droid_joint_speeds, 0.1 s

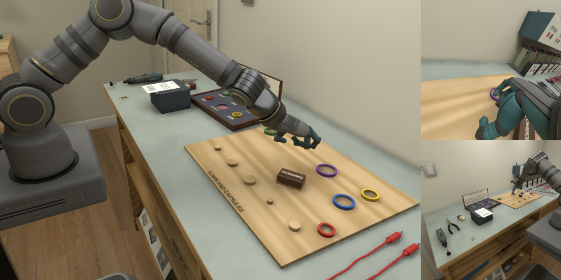R joints -5 47 -40 86 75 23 -17, 624 -207 56, 33 27 -91, 63 -78 0, 31, tips 13 9 91, 13 70 91, 5 36 62. Torso joints 528. Base. Camera 145 -716 456, 37 78 -50, 90 -43 0

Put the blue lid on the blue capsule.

[0.53, 0.35, -0.08, -0.54, 0.03, 0.32, 0.06, 0.62, 0.000, 0.000, 0.000, 0.000, 0.000, 0.000, 0.000, 0.000, 0.000, -0.003, 0.000, 0.000, 0.00]
